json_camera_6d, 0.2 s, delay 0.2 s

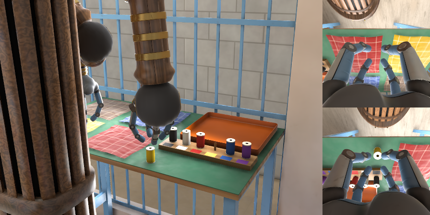R -33 104 1331, 2 94 33, -24 -32 92, 47, tips 0 -33 179, 34 0 179, 0 34 179, -34 0 179. L -308 42 1484, 2 94 33, -97 10 -23, 47, tips 0 33 178, 33 0 179, 0 -33 179, -34 0 179. Base. Camera 618, -2 -94 -33
{"right": {"position": [-0.033, 0.104, 1.331], "rotation": [-0.970, 0.101, -0.221, -0.242, -0.319, 0.916], "gripper": 0.047, "thumb": [0.000, -0.033, 0.179], "index": [0.034, 0.000, 0.179], "middle": [0.000, 0.034, 0.179], "ring": [-0.034, 0.000, 0.179]}, "left": {"position": [-0.308, 0.042, 1.484], "rotation": [0.246, 0.314, -0.917, -0.969, 0.098, -0.226], "gripper": 0.047, "thumb": [0.000, 0.033, 0.178], "index": [0.033, 0.000, 0.179], "middle": [0.000, -0.033, 0.179], "ring": [-0.034, 0.000, 0.179]}, "base": [0.000, 0.000, 0.000]}

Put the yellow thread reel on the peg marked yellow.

{"right": {"position": [-0.039, 0.129, 1.339], "rotation": [-0.970, 0.098, -0.222, -0.242, -0.320, 0.916], "gripper": 0.048, "thumb": [0.000, -0.034, 0.179], "index": [0.034, 0.000, 0.179], "middle": [0.000, 0.033, 0.179], "ring": [-0.034, 0.000, 0.179]}, "left": {"position": [-0.308, 0.042, 1.484], "rotation": [0.246, 0.314, -0.917, -0.969, 0.098, -0.226], "gripper": 0.047, "thumb": [0.000, 0.034, 0.178], "index": [0.033, 0.000, 0.179], "middle": [0.000, -0.033, 0.179], "ring": [-0.033, 0.000, 0.179]}, "base": [0.000, 0.000, 0.000]}
